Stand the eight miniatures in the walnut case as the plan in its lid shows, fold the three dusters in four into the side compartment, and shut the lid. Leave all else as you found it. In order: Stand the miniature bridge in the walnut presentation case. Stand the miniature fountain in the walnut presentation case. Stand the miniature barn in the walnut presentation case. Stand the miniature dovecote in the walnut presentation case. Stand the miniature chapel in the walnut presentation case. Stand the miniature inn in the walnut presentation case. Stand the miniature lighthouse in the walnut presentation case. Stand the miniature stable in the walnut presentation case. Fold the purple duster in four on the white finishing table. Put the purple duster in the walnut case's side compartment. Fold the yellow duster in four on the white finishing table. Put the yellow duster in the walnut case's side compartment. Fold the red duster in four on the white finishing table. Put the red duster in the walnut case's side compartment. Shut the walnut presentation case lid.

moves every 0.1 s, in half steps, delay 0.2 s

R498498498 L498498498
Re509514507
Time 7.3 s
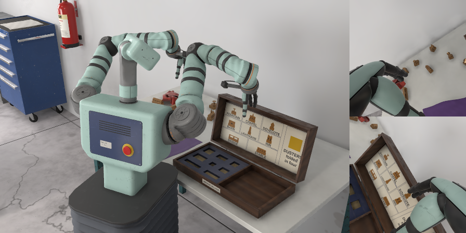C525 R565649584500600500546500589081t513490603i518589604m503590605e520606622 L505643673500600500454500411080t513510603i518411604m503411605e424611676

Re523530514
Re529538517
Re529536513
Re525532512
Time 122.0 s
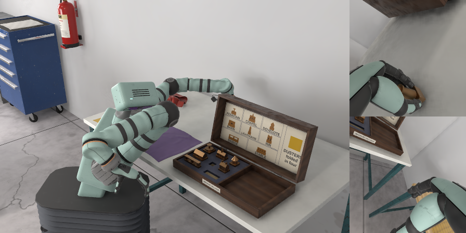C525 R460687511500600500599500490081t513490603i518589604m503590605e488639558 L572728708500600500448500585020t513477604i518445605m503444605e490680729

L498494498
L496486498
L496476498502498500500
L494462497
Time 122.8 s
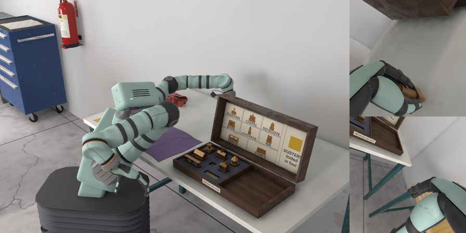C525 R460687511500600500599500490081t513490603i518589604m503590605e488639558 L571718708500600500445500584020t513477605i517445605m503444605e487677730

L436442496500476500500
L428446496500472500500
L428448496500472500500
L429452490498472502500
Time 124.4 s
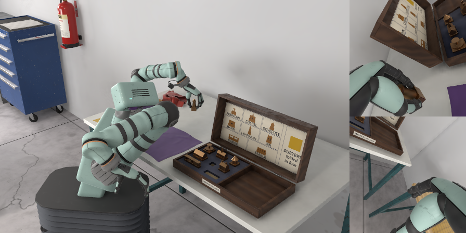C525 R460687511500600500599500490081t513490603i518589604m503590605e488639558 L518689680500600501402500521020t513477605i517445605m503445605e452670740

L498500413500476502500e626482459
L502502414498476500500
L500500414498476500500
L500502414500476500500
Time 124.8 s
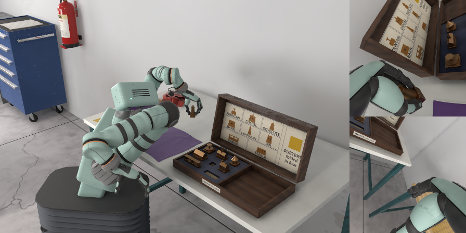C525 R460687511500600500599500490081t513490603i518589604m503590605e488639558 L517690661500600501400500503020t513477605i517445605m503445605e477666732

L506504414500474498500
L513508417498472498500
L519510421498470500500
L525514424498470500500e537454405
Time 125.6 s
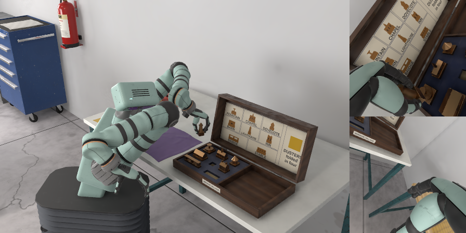C525 R460687511500600500599500490081t513490603i518589604m503590605e488639558 L526696626499600501408499461020t513477605i517445605m503445605e502647691

L534522433498470498500e513492403
L527534444496474500500e509500417
L522546460496480500500e510510433
L514550479496486498500
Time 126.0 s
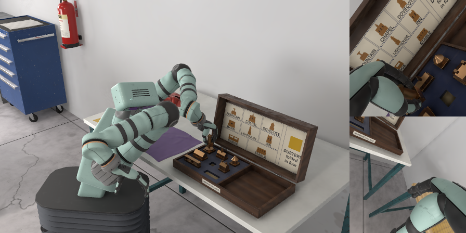C525 R460687511500600500599500490081t513490603i518589604m503590605e488639558 L534703612499600501419500441020t513477605i517445605m503445605e504643670

L505550492
L502542500498496500500e507512485
L500534502
L498524500
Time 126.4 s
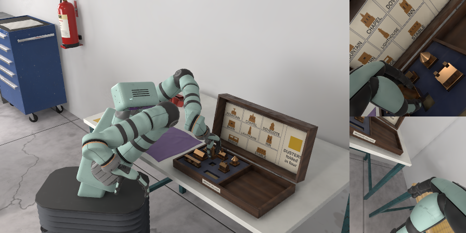C525 R460687511500600500599500490081t513490603i518589604m503590605e488639558 L536714609499600501424500435020t513477605i517445605m503445605e505646663

L498516500
L498506502
hold
hold
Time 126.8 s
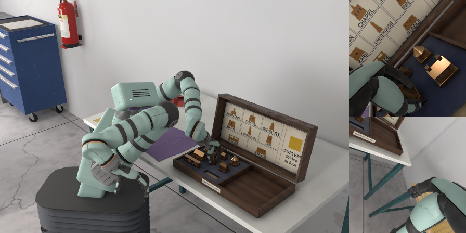C525 R460687511500600500599500490081t513490603i518589604m503590605e488639558 L536719608499600500424500435020t513477605i517445605m503445605e506647662

L498496502
hold
hold
L498496502500498500500
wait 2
L496498504
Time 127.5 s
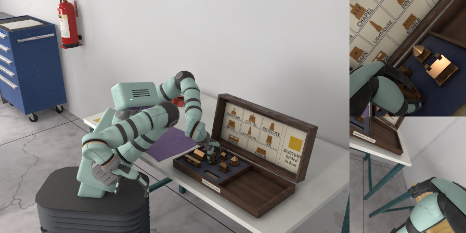C525 R460687511500600500599500490081t513490603i518589604m503590605e488639558 L536719609499600500424500435020t513477605i517445605m503445605e506647661

hold
L498496502500498500500
hold
hold
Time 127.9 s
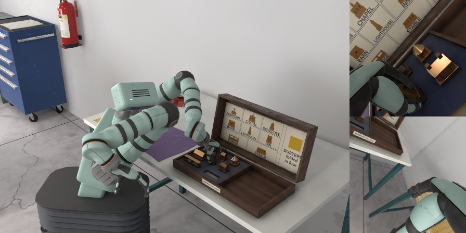C525 R460687511500600500599500490081t513490603i518589604m503590605e488639558 L536719609499600500425500434020t513477605i517445605m503445605e506647661

hold
hold
hold
L497498506
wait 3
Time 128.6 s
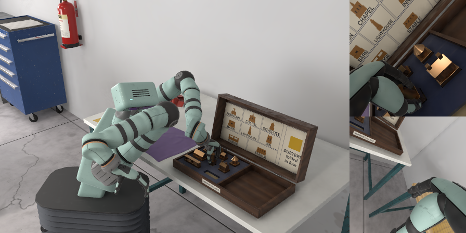C525 R460687511500600500599500490081t513490603i518589604m503590605e488639558 L536719609499600500425500434020t513477605i517445605m503445605e506647662

L498498500
L498500500
L498504500
L498504502e501502494
L498504502e497496492
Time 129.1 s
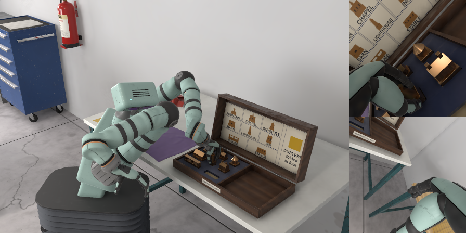C525 R460687511500600500599500490081t513490603i518589604m503590605e488639558 L536720609499600500425500434020t513477605i517445605m503445605e507648661

L498502502e497496494
Le498498498
hold
hold
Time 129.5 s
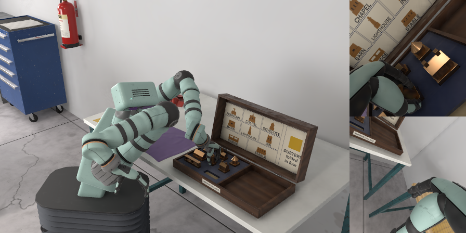C525 R460687511500600500599500490081t513490603i518589604m503590605e488639558 L536722609499600500425500434020t513477605i517445605m503445605e506646660

Lt501487497i500509498m500504499
L498496502t500496499i500503499m500501499
Lt500501500i500499500m500499500
Lt500501500i500499500m500499500
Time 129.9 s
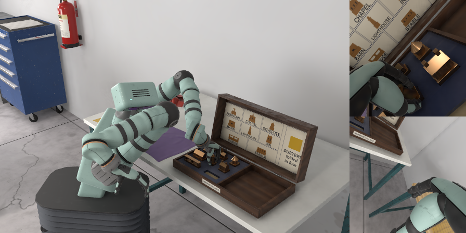C525 R460687511500600500599500490081t513490603i518589604m503590605e488639558 L536722609499600500425500434020t513478605i517445606m503444605e505646660

Lt500501500i500498500m500498500
Lt500502500i500498500m500497500
Lt500505500i500494500m500494500
Lm500496500
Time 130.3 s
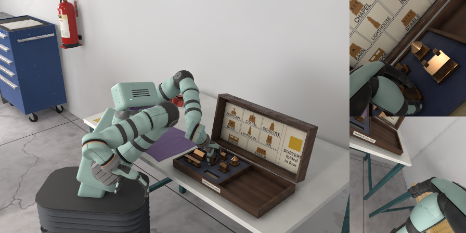C525 R460687511500600500599500490081t513490603i518589604m503590605e488639558 L536721609499600500425500434025t513480605i517443606m503442605e505646660

Lt500503500m500497500
hold
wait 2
L498486502
L498470502500502500500
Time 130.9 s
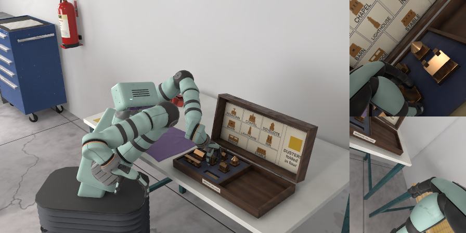C525 R460687511500600500599500490081t513490603i518589604m503590605e488639558 L536721609499600500425500434034t513484605i517437606m503438605e505646660

L498454502498504498500
L496440502498506498500t500501500i500499500m500499501
L491426511500508500500
L486422525500514500500t500502500i500499500m500498500
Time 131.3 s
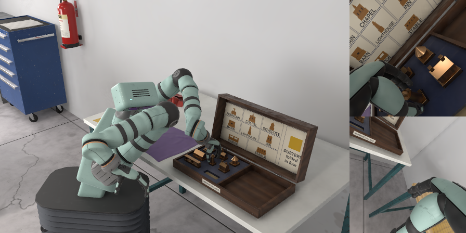C525 R460687511500600500599500490081t513490603i518589604m503590605e488639558 L536714609500600500424500436034t513484605i517437606m503438605e502642662

L474434546500522500500t500501500
L464452567500528500500t500501500i500499500e483494597
L461466579500530500500e484506609
L459474581500530500500t500501500i500499500m500499500e478514610
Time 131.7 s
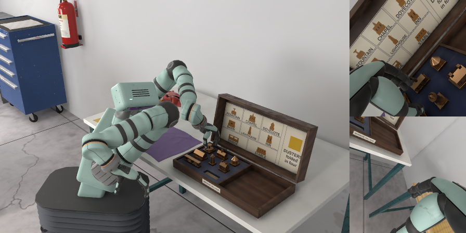C525 R460687511500600500599500490081t513490603i518589604m503590605e488639558 L532700616500600499416500446036t513485605i517436606m503436605e497637678

L457474580502532500500
L457476580502532502500t500501500i500499500
L463478581502528502500t500501500e466546609
L470482586502522502500t500501500i500499500m500499500e465560603
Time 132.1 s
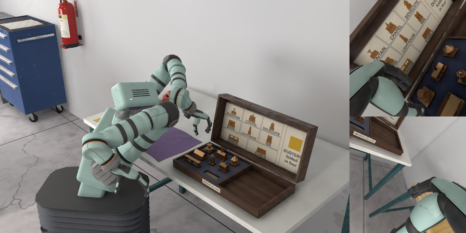C525 R460687511500600500599500490081t513490603i518589604m503590605e488639558 L523694633501600499405501468038t513486605i517435606m503435605e490641703

L480486591502516502500
L488488591502510502500t500501500i500499500
L492490592502508500500
L492492590502506500500
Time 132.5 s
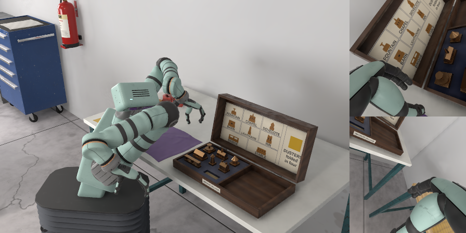C525 R460687511500600500599500490081t513490603i518589604m503590605e488639558 L518691652500600499401500483040t512487605i517435606m503434605e479654725

L494492592502504502500
L496492592502504502500t500501500
L498496590
L502500591
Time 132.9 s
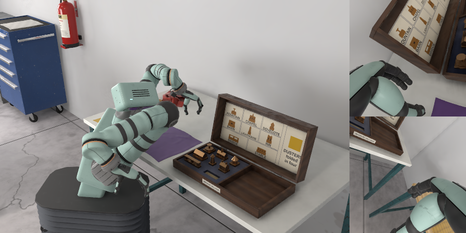C525 R460687511500600500599500490081t513490603i518589604m503590605e488639558 L517689672500600499401500488040t512487605i517434606m503434605e463668738

L506506591500494500500
L508510589502490500500
L508512587502490500500e459540510
L510512587502490500500e465536507
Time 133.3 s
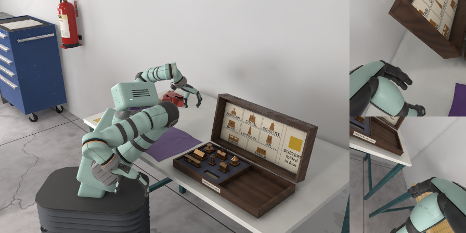C525 R460687511500600500599500490081t513490603i518589604m503590605e488639558 L518691693500600499401500486041t512488605i517434606m503434605e450679743

L511512583502488498500e470530503
L509512577502488498500e476526502
L508508567502492500500e484518501
L507506557500492500500e488506499
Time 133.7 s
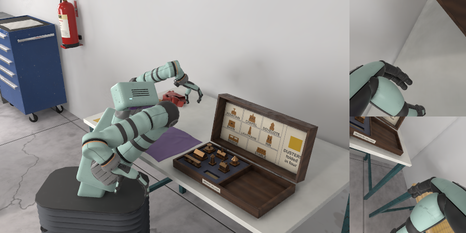C525 R460687511500600500599500490081t513490603i518589604m503590605e488639558 L520694711500600499402500479041t512488605i517434606m503434605e442687744

L504506545e484498499
L503502532502496498500e490496499
L501500516
hold
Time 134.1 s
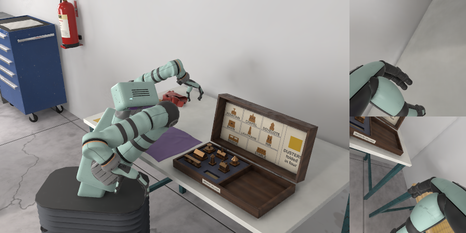C525 R460687511500600500599500490081t513490603i518589604m503590605e488639558 L522696723500600499403500474041t512488605i517434606m503434605e439688744

hold
hold
hold
hold
L498494496
